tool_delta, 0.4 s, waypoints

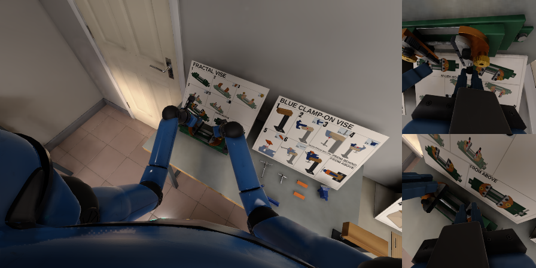R 89 722 492, -14 80 59, 97 0 24, 14. L -13 716 550, 48 74 47, -69 0 72, 14. Base. Camera 1716, 0 84 54, 100 0 0

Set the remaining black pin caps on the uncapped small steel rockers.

R496500504501500499486 L505499509500500500486 B500500500
